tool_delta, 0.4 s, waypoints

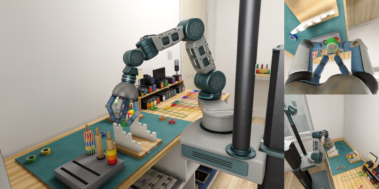R -113 306 764, -28 94 -19, -17 -24 -96, 40, tips 0 -34 157, 38 0 157, 0 25 154, -26 0 154. Base. Camera 1294, -2 26 97, 100 7 0

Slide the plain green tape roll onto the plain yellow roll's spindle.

R457579506501498505485t500506498i488500496m500500500r501500499 B500500500
